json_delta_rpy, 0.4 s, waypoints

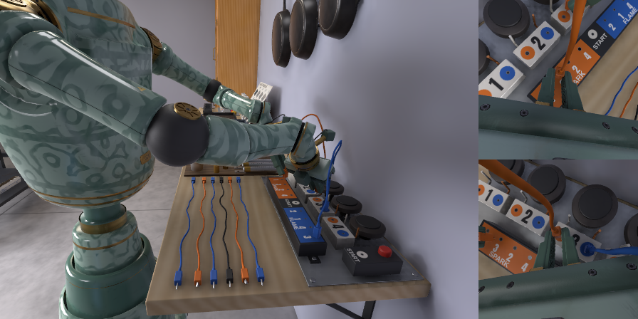R 611 43 900, 38 49 -79, 79 -62 -1, 12. L 525 147 900, 43 -46 -78, -74 -67 -1, 12. Base. Camera 462 -630 1214, -9 93 -34, 99 11 3

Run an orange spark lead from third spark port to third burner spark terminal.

{"right": {"position": {"x": 1.9, "y": 0.5, "z": -3.6}, "rotation": {"roll": -0.2, "pitch": -0.1, "yaw": 0.0}, "grip": 0.00}, "left": {"position": {"x": 0.0, "y": -1.0, "z": -2.6}, "rotation": {"roll": 0.1, "pitch": 0.1, "yaw": 0.0}, "grip": 0.00}, "base": {"forward": 0.0, "left": -0.1, "turn_left": 0.0}}
